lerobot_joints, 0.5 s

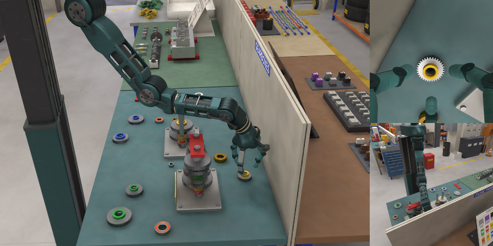R joints 27 31 58 19 -53 149, 568 -216 60, 0 0 -100, -100 5 0, 58, tips 0 -37 153, 32 19 152, -32 19 153. Torso joints 769. Base. Camera 201 -1336 914, 12 86 -50, 99 -16 -4
{"j1.pos": 26.9, "j2.pos": 31.3, "j3.pos": 57.8, "j4.pos": 19.0, "j5.pos": -53.3, "j6.pos": 149.4, "grip.pos": 39, "thumb_x.pos": 0.0, "thumb_y.pos": -37.3, "thumb_z.pos": 152.6, "index_x.pos": 32.3, "index_y.pos": 18.7, "index_z.pos": 152.1, "middle_x.pos": -32.2, "middle_y.pos": 18.6, "middle_z.pos": 152.8, "t1.pos": 769.0, "forward.pos": 0.0, "left.pos": 0.0, "turn_left.pos": 0.0}

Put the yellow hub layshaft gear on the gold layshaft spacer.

{"j1.pos": 26.8, "j2.pos": 33.3, "j3.pos": 47.0, "j4.pos": 21.5, "j5.pos": -45.0, "j6.pos": 145.5, "grip.pos": 39, "thumb_x.pos": 0.0, "thumb_y.pos": -37.6, "thumb_z.pos": 152.7, "index_x.pos": 32.4, "index_y.pos": 19.1, "index_z.pos": 152.6, "middle_x.pos": -32.5, "middle_y.pos": 18.7, "middle_z.pos": 152.9, "t1.pos": 769.0, "forward.pos": 0.1, "left.pos": 0.0, "turn_left.pos": 0.0}
